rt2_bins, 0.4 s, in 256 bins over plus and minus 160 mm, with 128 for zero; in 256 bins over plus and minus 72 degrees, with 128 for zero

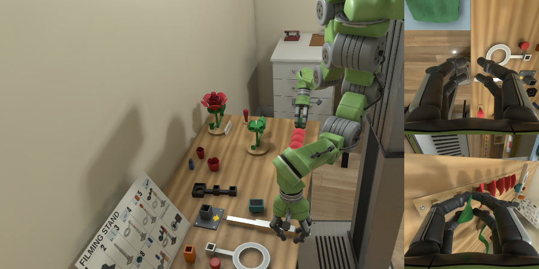R 182 -330 66, 15 68 -72, 15 70 69, 0, tips 19 -7 145, 18 6 146, -18 8 145, -18 -6 146. L 280 497 255, 0 0 -100, 97 -23 0, 18, tips 18 17 146, 18 -17 147, -18 -17 147, -18 17 147. Base. Camera 327 1185 1094, 19 -80 -56, -98 -14 -14

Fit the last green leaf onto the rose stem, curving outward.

0 163 124 167 116 115 150 255 128 128 128 128 128 128 128 128 128 128 128 128 128 128 128 128 128 128 219 128 128 128 128 128 128 128 128 128 128 128 128 128 128 128
